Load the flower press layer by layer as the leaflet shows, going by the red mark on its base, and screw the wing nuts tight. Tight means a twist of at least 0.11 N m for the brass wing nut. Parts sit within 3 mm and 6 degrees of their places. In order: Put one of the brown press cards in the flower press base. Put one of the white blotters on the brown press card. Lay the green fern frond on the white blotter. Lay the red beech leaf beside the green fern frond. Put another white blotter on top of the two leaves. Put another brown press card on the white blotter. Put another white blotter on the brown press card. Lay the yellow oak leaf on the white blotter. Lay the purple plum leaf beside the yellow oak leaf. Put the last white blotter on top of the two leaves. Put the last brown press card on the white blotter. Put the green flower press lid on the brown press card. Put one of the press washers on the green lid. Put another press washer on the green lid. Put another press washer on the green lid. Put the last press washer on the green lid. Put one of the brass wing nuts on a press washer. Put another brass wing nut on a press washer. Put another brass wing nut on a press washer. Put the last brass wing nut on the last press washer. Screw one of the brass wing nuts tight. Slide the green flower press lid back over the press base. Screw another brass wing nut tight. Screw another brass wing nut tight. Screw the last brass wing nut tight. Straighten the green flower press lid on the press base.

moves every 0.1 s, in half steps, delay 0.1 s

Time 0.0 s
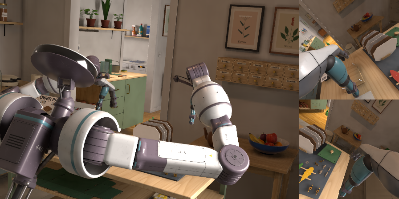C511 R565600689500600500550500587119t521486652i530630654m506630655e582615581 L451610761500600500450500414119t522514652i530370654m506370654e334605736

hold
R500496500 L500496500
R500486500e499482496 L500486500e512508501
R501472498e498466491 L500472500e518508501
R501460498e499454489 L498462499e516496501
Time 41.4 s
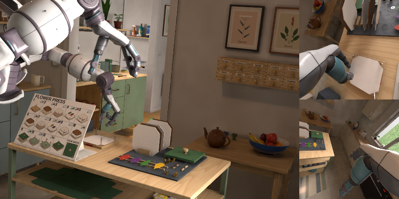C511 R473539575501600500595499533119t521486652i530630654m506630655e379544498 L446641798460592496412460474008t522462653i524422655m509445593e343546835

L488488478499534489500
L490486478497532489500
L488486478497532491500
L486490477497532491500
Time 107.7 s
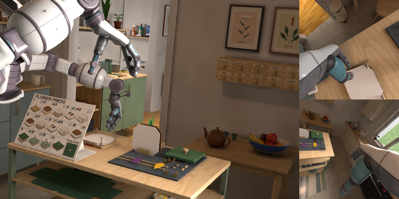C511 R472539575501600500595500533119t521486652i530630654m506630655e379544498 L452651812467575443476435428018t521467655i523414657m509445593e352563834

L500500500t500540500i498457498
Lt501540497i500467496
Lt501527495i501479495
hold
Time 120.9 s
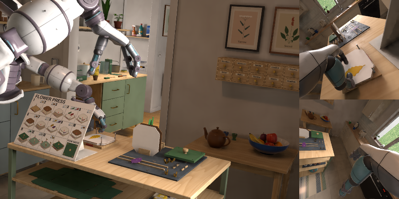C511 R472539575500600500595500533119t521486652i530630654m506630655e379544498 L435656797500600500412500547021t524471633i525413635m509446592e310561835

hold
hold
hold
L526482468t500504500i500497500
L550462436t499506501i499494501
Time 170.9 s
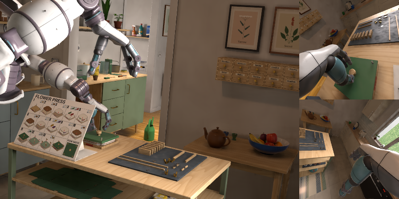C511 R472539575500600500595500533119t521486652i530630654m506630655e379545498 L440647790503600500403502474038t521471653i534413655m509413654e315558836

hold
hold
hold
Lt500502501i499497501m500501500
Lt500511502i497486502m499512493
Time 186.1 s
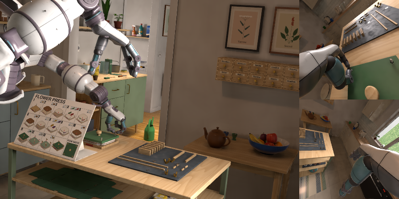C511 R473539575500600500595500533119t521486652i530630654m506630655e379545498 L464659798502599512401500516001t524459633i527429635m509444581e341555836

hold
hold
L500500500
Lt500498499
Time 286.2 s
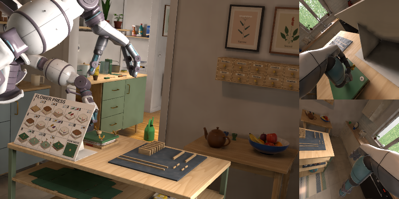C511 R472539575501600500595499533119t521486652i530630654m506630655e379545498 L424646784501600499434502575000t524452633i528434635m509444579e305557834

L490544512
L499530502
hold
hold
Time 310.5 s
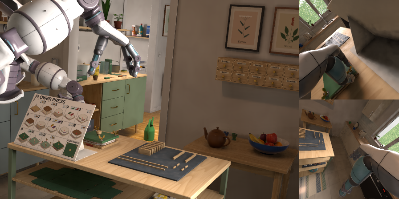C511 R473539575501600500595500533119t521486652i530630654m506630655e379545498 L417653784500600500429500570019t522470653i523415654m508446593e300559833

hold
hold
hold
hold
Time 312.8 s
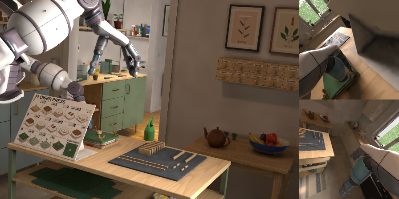C511 R473539575500600500595500533119t521486652i530630654m506630655e379545498 L417653784500600500429500570000t522457653i524428655m508446592e300559833

Lm500500496
Lm500500496
Lt500495499i500504499m500500496
Lt500497499m500500496
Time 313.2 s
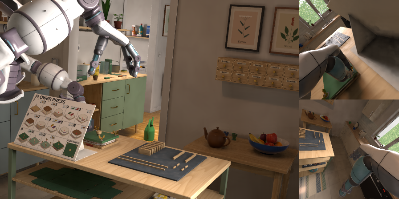C511 R473539575501600500595500533119t521486652i530630654m506630655e379544498 L417653784500600500429500570000t522455652i525430654m508446586e300559833

Lm500500496
L500502500500508500500
L500502500500522500500
L500502500500532500500m500500501
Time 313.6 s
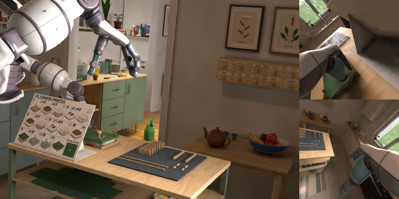C511 R472539575501600500595500533119t521486652i530630654m506630655e379544498 L417653784500600500432500573000t522455652i524429654m509445583e302558833

L500502500500536500500
L500502500500536500500
L501502498499536502500e540490507
L500504500499536502500
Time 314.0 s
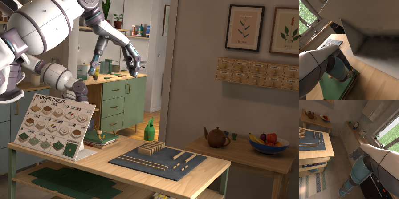C511 R473539575500600500595500533119t521486652i530630654m506630655e379544498 L417653784501600500453501588000t522455652i524429654m509445584e309558835

L502504501500536500500
L500504500499536502500
L500504500499536502500t500495499m500500499
L501504498499536502500t500494498i501506498
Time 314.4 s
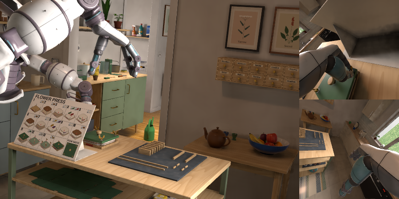C511 R472539575500600500595500533119t521486652i530630654m506630655e379544498 L417653784501600499478501598000t523456653i524429654m509445584e317557836

L501504498502536501500t499492498i501507498m500499497e545494503
L501504498502536501500
L500504500501536502500
L500504500499536502500m500500498
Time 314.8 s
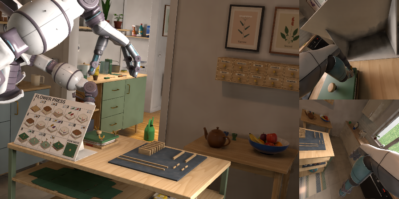C511 R473539575500600500595500533119t521486652i530630654m506630655e379544498 L417653784501600500505500600000t524456653i524429654m509444581e326556836

L500504500499538502500e548492500
L499504498502538501500
L501504498502536501500t496492498m500500499
L500504500499536502500
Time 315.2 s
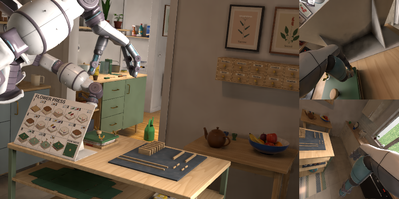C511 R473539575500600500595500533119t521486652i530630654m506630655e379545498 L417653784501600499534500594000t525456653i524428655m509445580e334555836

L498504499499538502500
L498504499502538501500t493492497
L498506499502538501500e541492495
L498504499501530502500t494491497i501510497
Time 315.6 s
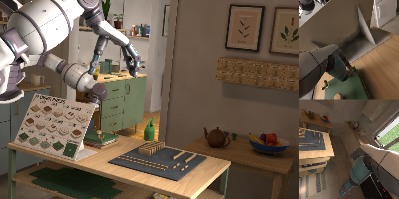C511 R473539575500600500595500533119t521486652i530630654m506630655e379545498 L417653783501600499558500581001t529456653i524426655m509444579e342554836

hold
hold
L499504502
hold
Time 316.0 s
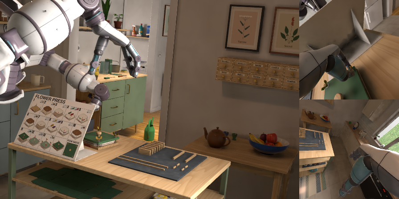C511 R472539575500600500595500533119t521486652i530630654m506630655e379545498 L417653783500600499563501578000t529456653i524426655m509444579e344554835

hold
hold
hold
L499504502501516498500
L499504502501532498500
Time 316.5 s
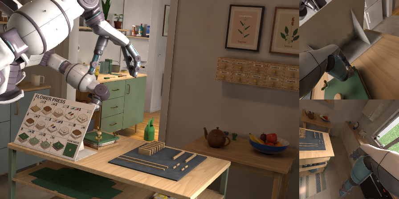C511 R472539575501600500595500533119t521486652i530630654m506630655e379545498 L417653783501600499568500573000t529456653i524426655m509444579e345554835

L501504502500538500500
L501504502502538501500
L499504502502538501500e533492493
L500504500502540501500
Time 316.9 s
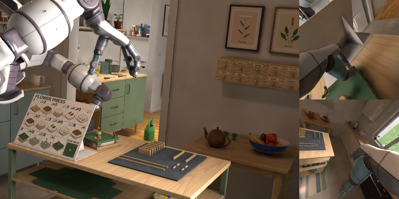C511 R473539575501600500595500533119t521486652i530630654m506630655e379544498 L417653783500600499585500552000t532455653i524426655m509444579e351553834

L500504500502540501500
L500504500502538501500
L500504500502538501500
L500504500502540501500e527492493
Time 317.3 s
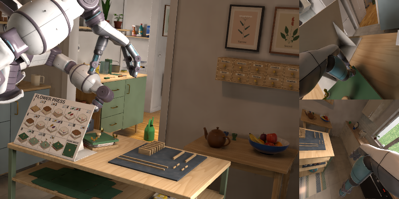C511 R473539575500600500595500533119t521486652i530630654m506630655e379544498 L417653783500600499595500531000t535456653i524426655m509444579e356553833

L500504500500540500500
L500504500500540500500
L500504500502540501500
L500504500502538499500e521490494
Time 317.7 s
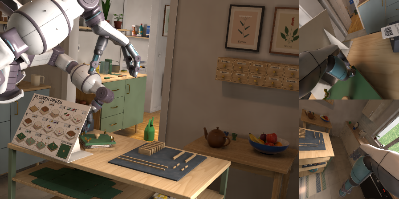C511 R472539575500600500595500533119t521486652i530630654m506630655e379544498 L417654783500600499600500504000t535455653i524426655m509444579e360552832

L500504500502538499500
L500504500502540501500
L500504500500540500500
L500504500500540500500
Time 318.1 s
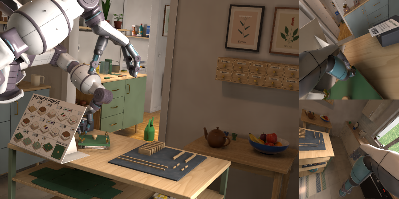C511 R473539575500600500595500533119t521486652i530630654m506630655e379544498 L417654783500600499597500478000t535455653i524426655m509444579e363550831

L499504502502540501500
L500504500502540499500e511490497
L500502500501538498500
L500502500500538500500
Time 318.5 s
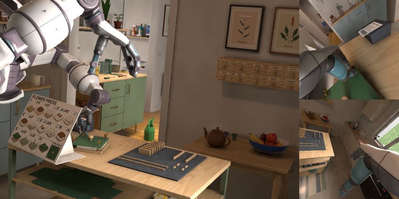C511 R473539575500600500595500533119t521486652i530630654m506630655e379545498 L416654783500600499588500452000t534455653i524426655m509444579e365549831

L502504501500540500500e507488496
L502504501502538499500e519458491
L500502500502524499500
L500502500500510500500e507482496
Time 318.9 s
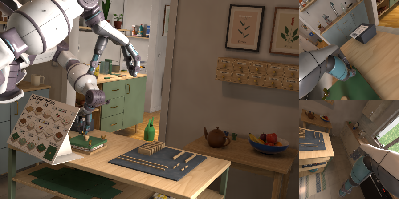C511 R473539575500600500595500533119t521486652i530630654m506630655e379545498 L416654784500600500575500433000t533455653i524426655m509444579e368543829

hold
hold
hold
hold
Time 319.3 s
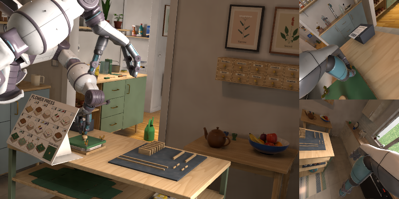C511 R472539575501600500595500533119t521486652i530630654m506630655e379545498 L416654784500600499574500433000t533455653i524426655m509444579e368542829

hold
L500502500501488498500t493494498i501509497
L500500500501472498500t492503500i500500499m500501505
L500498500500466500500t490512500i499491499m500503508
L500494500500466500500t490514501i498487500m500501508
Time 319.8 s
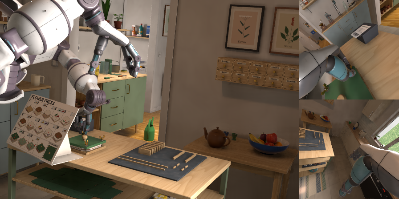C511 R473539575500600500595500533119t521486652i530630654m506630655e379545498 L417654784500600500585500447003t529458653i524425654m509446583e368544829

L501486498500472500500t490514500i498487500
L499476498500478500500t493510500i499493500m500500503e491488502
L501466496498482499500t498503500i500498500m500500503
L502464494498482499500t501499500i500501500
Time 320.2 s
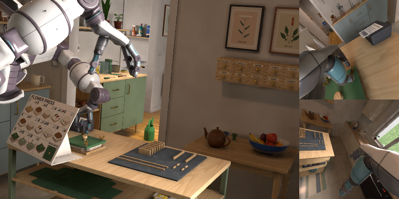C511 R472539575501600500595499533119t521486652i530630654m506630655e379544498 L417648783501600500593499464023t519473653i522413654m509447589e365542830

L502478492500474500500m500500503
L505492491500468500500
L505500489499464502500m500499502
L503502488499464502500e499502502
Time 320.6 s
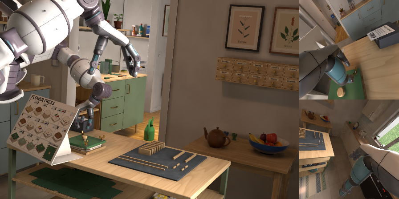C511 R472539575500600500595500533119t521486652i530630654m506630655e379544498 L417645781501600500598499482020t521470653i522414655m509447592e364543830

L503502488498464499500m500499501e498500499
L504500487498464499500
L503498488498464499500
L501504488499464502500
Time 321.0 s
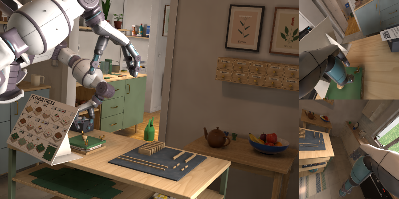C511 R473539575501600500595499533119t521486652i530630654m506630655e379544498 L418645779501600500599499510020t521470653i522414655m509446593e363543831

L503500488500464500500
L505500489498464499500
L503500488498464499500e484502506
L503500488498464499500e482500505
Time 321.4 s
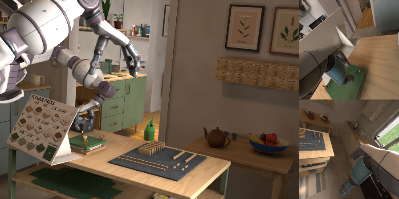C511 R473539575500600500595500533119t521486652i530630654m506630655e379544498 L419646776500600500592500540020t521470653i522414655m509446593e360545832

L503500488498464499500e479504506
L503500488498464499500e475504507
L501502488498464499500
L505498489499464498500
